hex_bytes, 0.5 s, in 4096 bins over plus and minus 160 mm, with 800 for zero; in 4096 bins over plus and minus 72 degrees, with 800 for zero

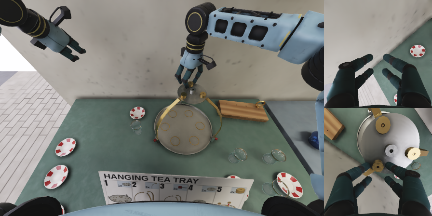R 110 336 407, 0 100 0, -77 0 -64, 30, tips 18 -23 131, 19 23 131, -19 23 131, -19 -23 131. L -326 226 450, 0 77 64, 71 45 -54, 21, tips 19 18 131, 19 -18 131, -19 -18 131, -19 18 131. Base. Head 0 52. Camera 635, 0 79 61, 100 0 0

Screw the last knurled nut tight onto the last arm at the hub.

80A82C7F77FF80369BBAD800800800800800800800800800800800800800800800800800800D0A800800800800800800800800800800800800800800800800800
